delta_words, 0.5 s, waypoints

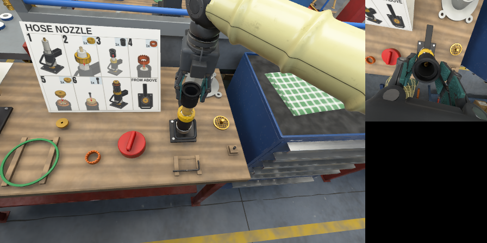R 66 364 341, 1 100 1, 100 -1 -6, 55. Camera 599, 10 84 54, 99 -11 0

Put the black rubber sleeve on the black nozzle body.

R down 39 away 1 tipaway 0 close 10
